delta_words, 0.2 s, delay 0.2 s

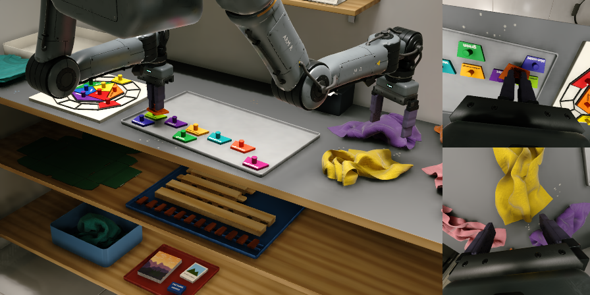R 434 644 1375, 0 100 0, -54 0 84, 94. L -173 698 1600, 0 100 0, -80 0 59, 13. Base. Camera 768, 1 46 89, 100 -2 0

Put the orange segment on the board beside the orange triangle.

R right 0 L left 38 up 4 away 82 cw 17 close 13 B500500500
